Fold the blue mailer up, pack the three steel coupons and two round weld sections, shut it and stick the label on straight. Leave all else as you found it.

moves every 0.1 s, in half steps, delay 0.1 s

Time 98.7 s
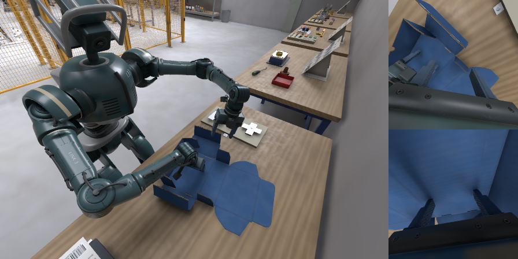C541 R506669379517590540409499540084e440611308 L536634395482598498598518500079e516588464

L534556479501554494500
L523568480501542497500
L505584482501524497500e495530475
L488588486
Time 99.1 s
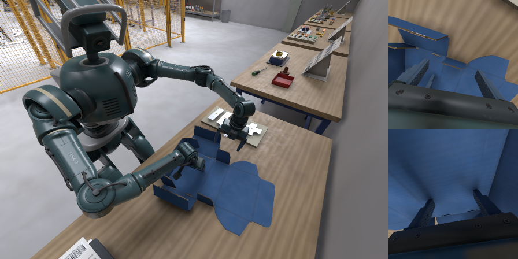C541 R506669379517590540409499540084e440612308 L543648390487599506590515460100e515594452

L474548498
L465500509
L463470517
L463462517
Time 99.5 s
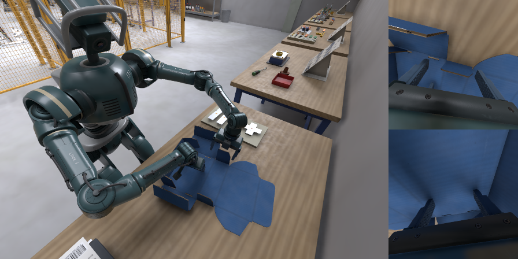C541 R506669379517590540409499540084e440612308 L537655390488599506590513459101e515595457

L456468520
L448478523
L442488525e502490535
L440498526
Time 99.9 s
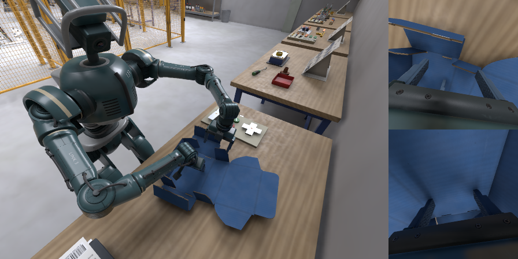C541 R506669379517590540409499540084e440612308 L530648394490599505590511459102e516593463

L439508527503502508500
L443518526502502506500
L462524516500500500500
L484526508498500494500
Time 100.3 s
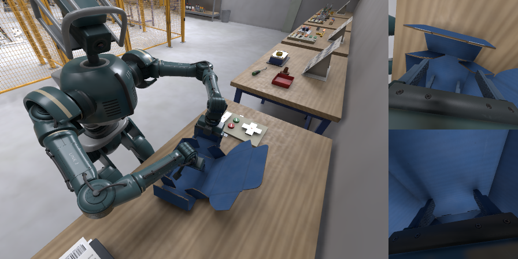C541 R506669379517590540409499540084e440612308 L518646399491600504590510458101e516592471

L495528503496500491500
L497528502496500491500
hold
hold
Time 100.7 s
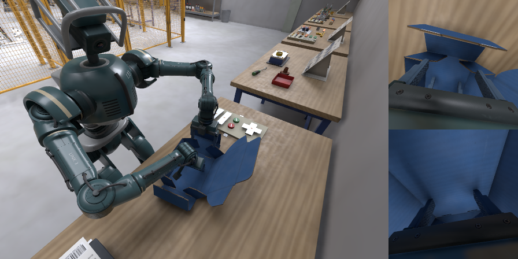C541 R506669379517590540409499540084e440612308 L516648399502600499591498458100e516592474

L499520503
hold
R499522498496500498460 L499520503503500508460
L499524503503500508460
L501526502503500505460
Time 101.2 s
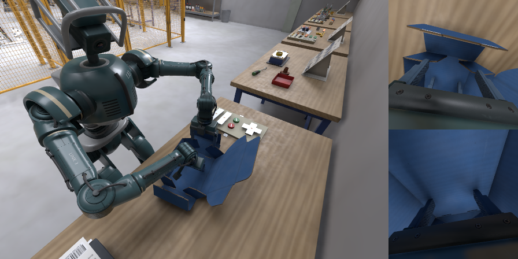C541 R506669379517590540408499540082e440612308 L516648399503600499591497458095e516593475

L501528502503500505460
R506516491 L503528501503502508466
R502478484 L501530502
R496432476496504498500e489458476 L503530501503500505500
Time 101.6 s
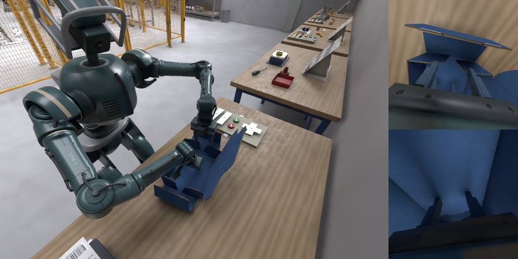C541 R504669379516590540408499540044e440611307 L516650399502600498591498458052e516594475

R481398472e478442464
R473400463e468446459
R468410452
R464418442
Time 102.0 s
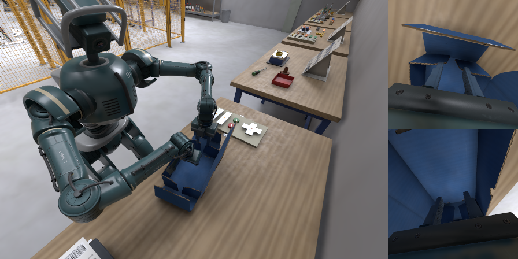C541 R500649372518591538409501541044e434600299 L516651399501600499591498458042e516594474

R458436427
R454456413
R452470407
R453476409502504503500
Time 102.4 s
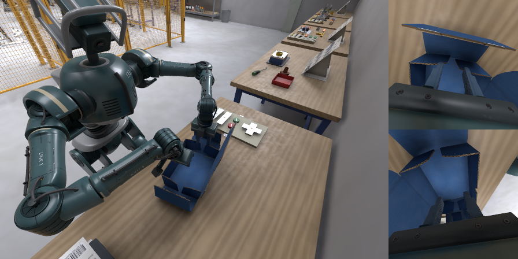C541 R492637358518591538409501541044e422596292 L516651399501600499591498458042e516594474

R469490425501526509500e437482477
R488502443500550514500
R498508453500560517500 L504520502
R496508455501562519500
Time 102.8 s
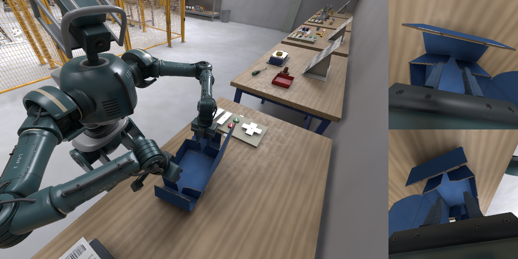C541 R485634341521592534422495562044e407593287 L516651399501600499591498458042e516594474

R494506456501562519500
R494506458500564517500
R492506460500564517500
R492506462501562519500
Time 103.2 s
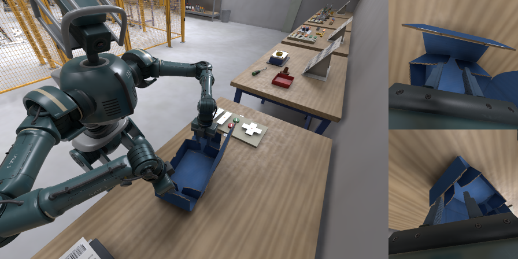C541 R483635332522595523460487591044e403592286 L516651399501600499591498458042e516594474

R491506465501562519500
R489506469500562517500e497488499
R488508472500562517500e497488499
R490512475501560516500e500494500
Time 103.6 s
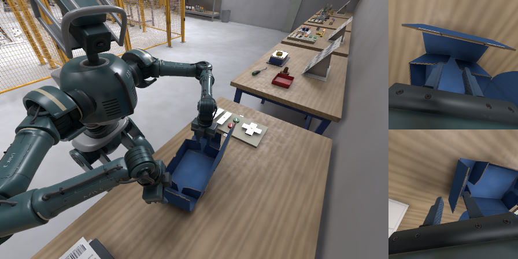C541 R480636325518597514507484599044e402590286 L516651399501600499591498458042e516594474

R494530473502548511500
R499550469504534502500
R502576470506518494500
R503588476505504489500
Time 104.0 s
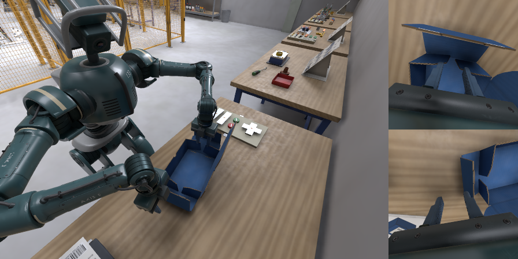C541 R478644319516598511539483591044e399593285 L516651399501600499591498458042e516594474

R504560488
R504522495501500497500
hold
hold
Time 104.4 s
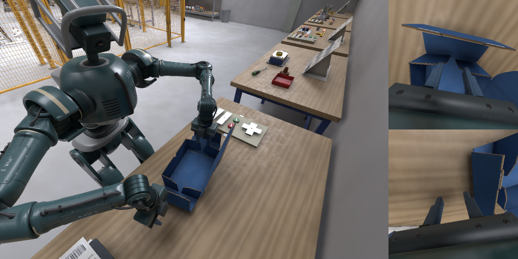C541 R479654316521597513538480590044e396596285 L516651399501600499591498458042e516594474

R514514524510498493500 L503518501502500503509
R526522550519496489500 L503516501
R531512561523494487500
R533494560523494484500
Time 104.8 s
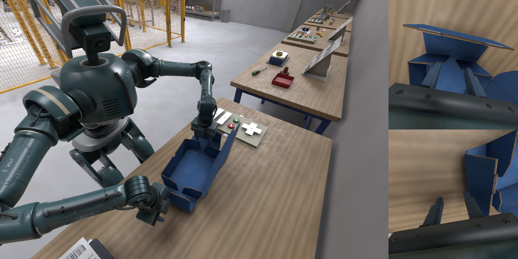C541 R482656323525594522535470589044e398599286 L516651399501600499591498458050e516593474

R532486563525496483500e508506502
R532486563523496484500
R534490561517496486500
R536494560511496488500
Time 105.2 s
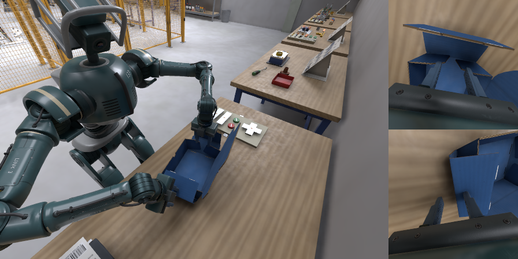C541 R488653336535585538528452583044e401601286 L516651399501600499591498458050e516593474

R537498559502498492500
R536500553491502494500
R525508534478506496500
R512520514466510496500
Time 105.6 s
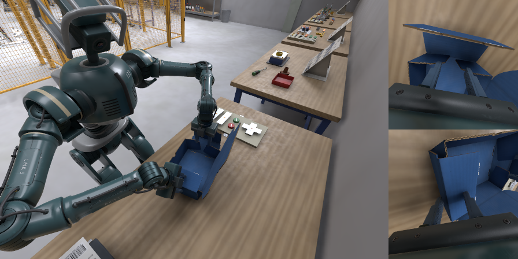C541 R495652348541584536524452584044e411602289 L516651399501600499591498458050e516593474

R507526503461512495500
R506526498459512496500e547496516
R507530496460514498500
R510542493460516498500
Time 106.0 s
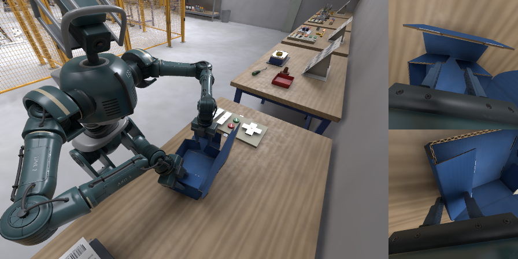C541 R496654349546588512529472591045e417601291 L516651399502600499591498458050e516593474

R511552491460518498500
R514560488461518500500
R513562487475514505500
R508506497501500502500 L508506497501500502500
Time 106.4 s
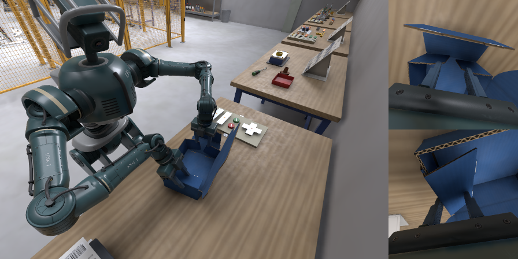C541 R497654350552584484538493592046e427602296 L516651399502600499590498458050e516594474

R508508497504498502500
hold
hold
hold
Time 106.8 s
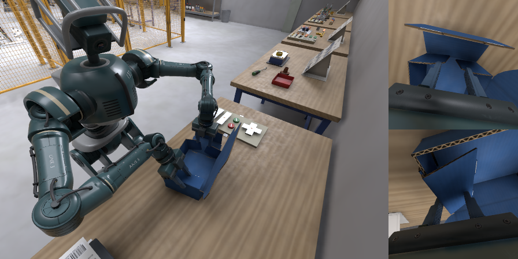C541 R498654350553583484539493592046e427602296 L517650399502600499591498458051e516593474

L500516500
L500522500
hold
hold
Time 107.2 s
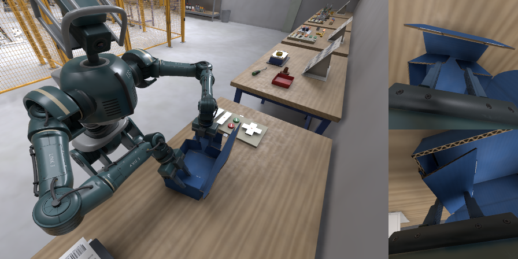C541 R498654350553583484539493592046e427602296 L517651399502600499590497458050e516594474

L498524501501500502478
L498526501
L495528503
L490530507
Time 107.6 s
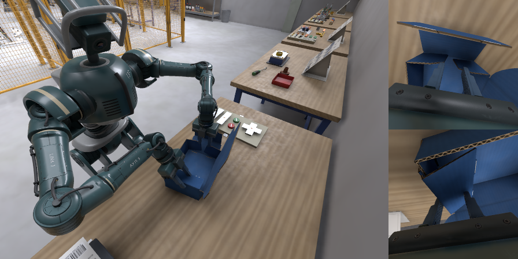C541 R498654350553583483539494592046e428602296 L518651398505600497591495458029e516594474

L488530508
hold
L499522503
hold
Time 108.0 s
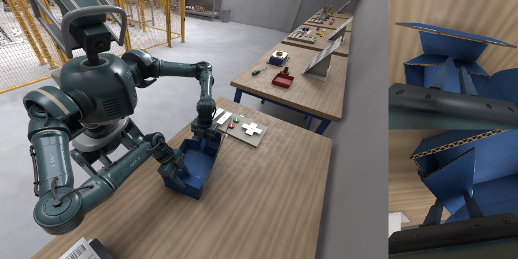C541 R498654350553583483539494592045e428602296 L517652399504600498590496457026e516594474

L499518503
L499496503
L499474503
L500474500
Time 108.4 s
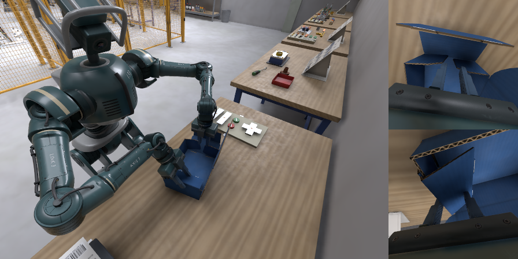C541 R498655350552583483539494592045e428603296 L517650399502600499590497457028e516593474

hold
hold
hold
R499504498 L499498506501496504540
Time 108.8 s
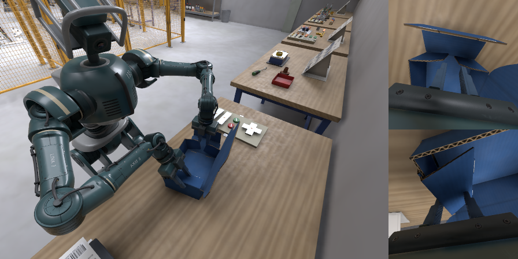C541 R498655350552583483539494592045e428602296 L517648399502600499590498457028e516593474

L498496508501492504540
L501498504501494502540
L500500500501498502540
L500500500501500502540
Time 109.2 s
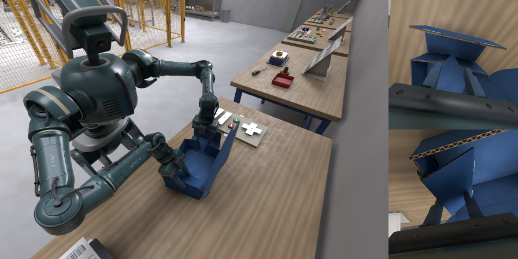C541 R498655350552584483539494592045e428602296 L517648400500600500592500461052e516592475

L500500500500500500540
L500500500500500500538
hold
hold
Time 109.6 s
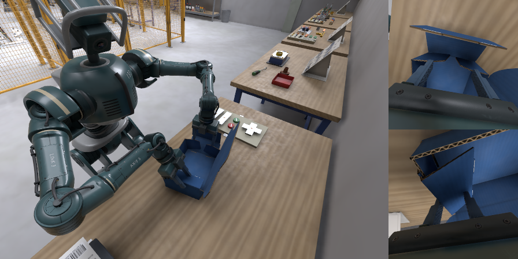C541 R498655350552584483539494592045e428602296 L516647400499600500592501461092e516592475

hold
hold
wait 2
L499502498
hold
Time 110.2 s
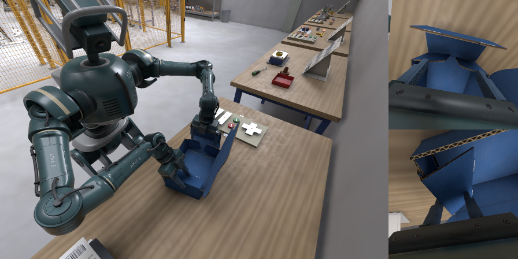C541 R498655350552584483539494592045e428602296 L516647400499600500592501461103e516592475

hold
L500500500
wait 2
L500510500
L500520500
L500524500
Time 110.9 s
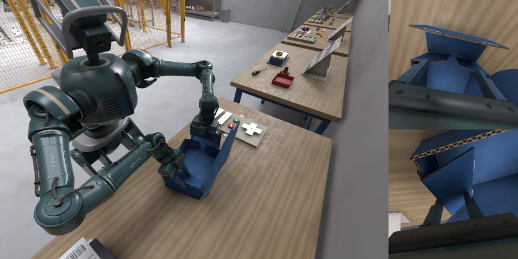C541 R498655350552584483539494592045e428602296 L516650400499600500592501461103e516594475

R499504498502498503500 L500522500
R497502499517490503500 L501520502500500500500
R494500499532482505500
R492498498539480508500
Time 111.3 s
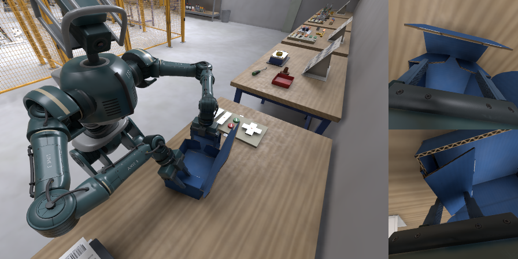C541 R498654350552585493535487593045e425602295 L516650400500600499592500461102e516594475

R492496498541478507500
R495496496541478507500
R495496496538480506500e456490484
R499496498523488502500
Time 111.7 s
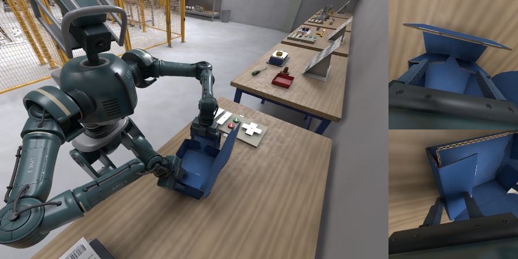C541 R496653349546584530520458588045e410601289 L517650400501600499592499461103e516594475

R502498499509496499500
hold
hold
hold
hold
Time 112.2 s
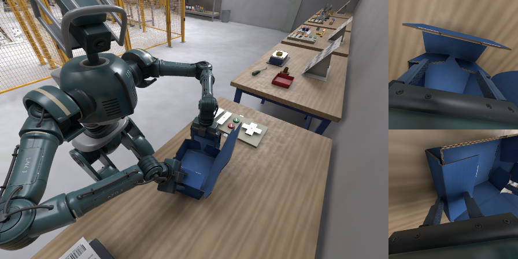C541 R496653349546582534518454587044e409601288 L517650400501600499592499461103e516594475

hold
R502500499
hold
R502500499
hold
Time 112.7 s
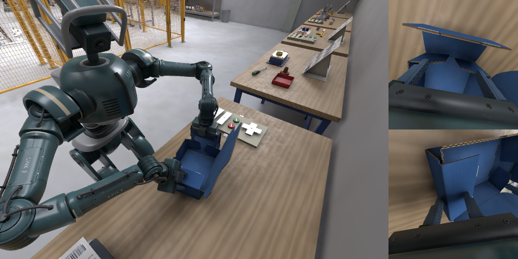C541 R496653349546582534518454587044e409601288 L517650400501600499592499461103e516594475

hold
L497522502502500503477
L498524501
L499524503
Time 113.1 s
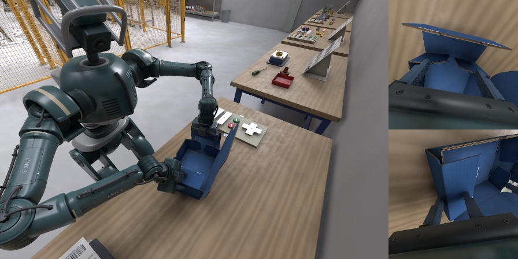C541 R496653349546582534518454587044e409601288 L517651400501600499592498461090e516594475

hold
hold
hold
R512514499481506503500
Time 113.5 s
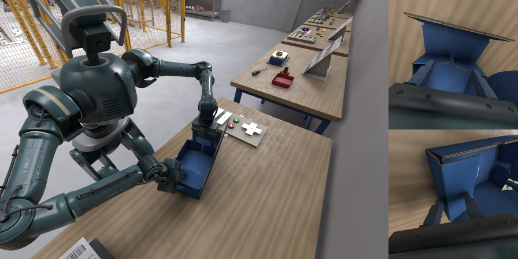C541 R496652349546582534518454587044e409601288 L517651400501600499592499461080e515594475

R520526501462514504500
R522532500452518501500
R519532497453520498500
R516532494455522497500
